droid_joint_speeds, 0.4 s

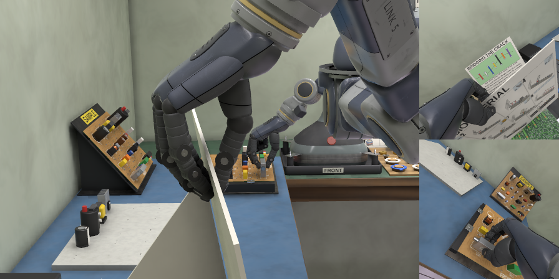R joints 105 90 -108 104 103 -34 -26, 388 -429 71, 6 1 -100, 96 25 6, 8, tips 15 35 124, 24 58 125, 6 58 125, -10 43 56, -22 42 51. L joints 104 102 -39 34 85 -110 -46, 170 715 377, -3 -10 -99, -97 -24 5, 0, tips 16 -39 124, 21 -52 125, 6 -50 124, -12 -48 121, -28 -50 109. Torso joints 534. Base. Camera 7 1209 531, 30 -93 -22, -95 -30 -3

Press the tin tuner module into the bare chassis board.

[-0.01, -0.03, -0.02, -0.02, -0.02, 0.02, -0.01, 1.00, 0.000, 0.000, 0.000, 0.000, 0.000, 0.000, 0.000, 0.000, 0.000, 0.000, 0.000, 0.000, 0.000, 0.000, 0.000, 0.00, 0.00, 0.00, 0.01, 0.00, 0.00, 0.00, 1.00, 0.000, 0.000, 0.000, 0.000, 0.000, 0.000, 0.000, 0.000, 0.000, 0.000, 0.000, 0.000, 0.000, 0.000, 0.000, 0.000, 0.000, 0.000, 0.000]
